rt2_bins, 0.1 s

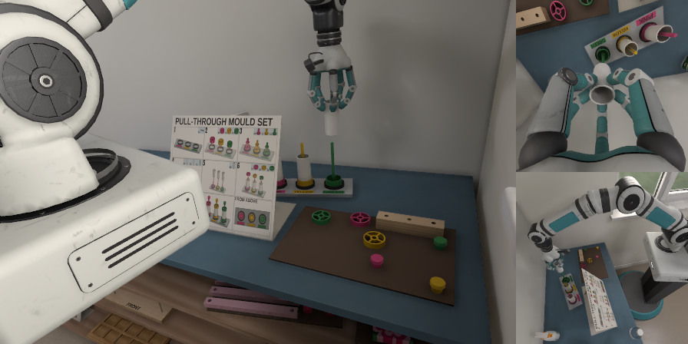R 738 104 259, 0 0 -100, 76 65 0, 34, tips 0 -25 146, 24 -8 146, 15 20 146, -14 20 146, -23 -8 146. Base. Camera -2 -375 495, 61 67 -42, 68 -72 -13

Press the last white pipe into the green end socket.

0 128 128 125 128 128 128 224 128 128 128 128 128 128 128 128 128 128 128 128 128 128 128 128 128 128
